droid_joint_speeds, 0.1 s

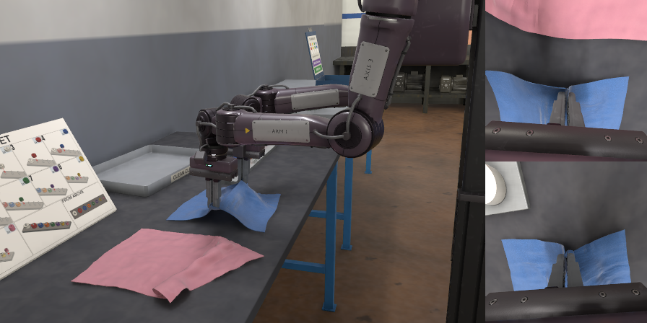R joints 20 -2 -21 70 -39 -84 -33, 510 -42 852, 6 0 -100, -100 -5 -6, 4. L joints 8 0 -6 83 -23 -87 -58, 499 158 852, 6 0 -100, 100 5 6, 4. Torso joints 869. Base. Camera -48 1135 1280, 41 -87 -28, -91 -42 -3

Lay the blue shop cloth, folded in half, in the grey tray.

[-0.16, 0.19, -0.16, 0.75, -0.01, -0.08, 0.17, 0.95, -0.23, 0.10, -0.04, 0.72, -0.03, 0.03, 0.09, 0.95, 0.000, 0.000, 0.000, 0.00]
